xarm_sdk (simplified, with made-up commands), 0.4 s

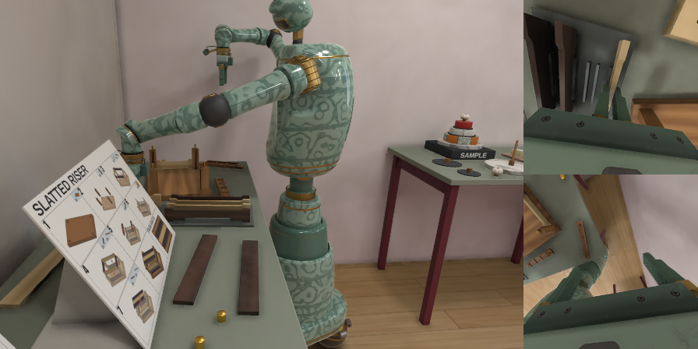R 361 -343 372, 0 -1 -100, -1 -100 1, 110. L 577 323 40, 0 0 -100, 6 -100 0, 8. Base. Camera 181 1414 485, -1 -95 -31, -100 0 4
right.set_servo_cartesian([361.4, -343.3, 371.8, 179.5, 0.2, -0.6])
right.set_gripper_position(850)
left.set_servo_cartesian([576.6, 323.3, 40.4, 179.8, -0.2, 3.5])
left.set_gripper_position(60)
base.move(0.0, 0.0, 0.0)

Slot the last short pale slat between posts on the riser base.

right.set_servo_cartesian([361.4, -343.4, 371.7, 179.5, 0.2, -0.6])
left.set_servo_cartesian([577.0, 323.2, 52.9, 179.8, -0.2, 3.5])
left.set_gripper_position(4)
